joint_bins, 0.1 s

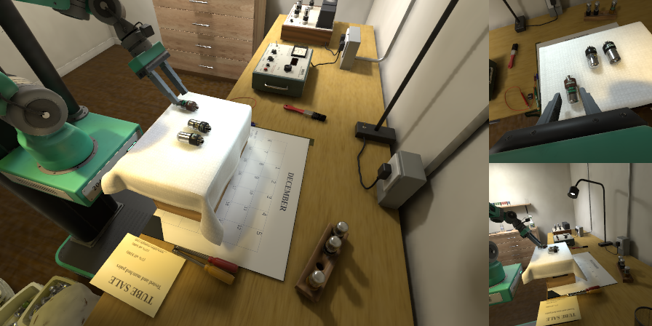R joints -78 -28 24 126 48 40 42, 321 242 210, 57 -2 -82, -3 -100 0, 43. Torso joints 435. Camera 693 -287 618, -18 62 -76, 95 30 2

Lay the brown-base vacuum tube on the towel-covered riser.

121 127 123 126 139 136 121 99 128
